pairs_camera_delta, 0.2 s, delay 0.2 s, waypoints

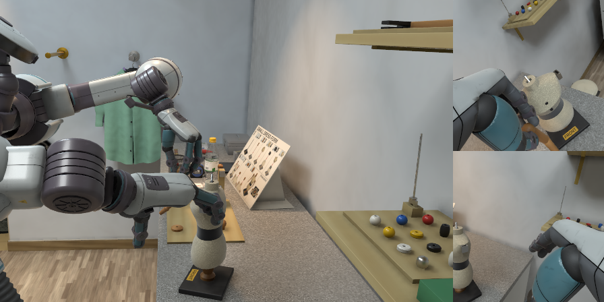R -93 138 784, 8 70 71, 92 -33 22, 119, tips 21 -14 152, 30 130 154, 6 130 155. L -126 51 1180, -5 97 24, -93 -14 34, 9, tips 21 -39 153, 34 -67 155, 9 -70 154. Base. Camera 660, 5 -97 -25

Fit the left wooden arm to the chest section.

R: position x=+0 y=+0 z=+0 rotation rx=-0.4 ry=+0.1 rz=-0.2 thumb thumb_x=+0 thumb_y=+0 thumb_z=+0 index index_x=+0 index_y=+0 index_z=+0 middle middle_x=+0 middle_y=+0 middle_z=+0 | L: position x=-29 y=+5 z=-102 rotation rx=-0.4 ry=+3.4 rz=+0.9 grip=-9 thumb thumb_x=+1 thumb_y=-11 thumb_z=-3 index index_x=-1 index_y=+6 index_z=-2 middle middle_x=+0 middle_y=+5 middle_z=-2 | base forward=+0 left=-1 turn_left=+0.0
